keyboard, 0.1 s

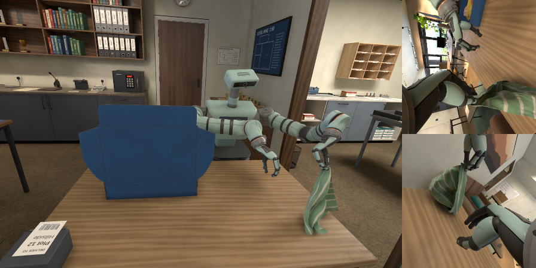R 312 416 701, 10 98 -17, 48 -20 -85, 30, tips 12 18 104, 18 61 106, 3 61 105. L 485 347 636, 13 81 -57, 98 0 22, 0, tips 11 -34 105, 18 -42 105, 4 -39 106. Base. Camera 566, 2 35 94, 100 -5 0

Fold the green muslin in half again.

L> r9
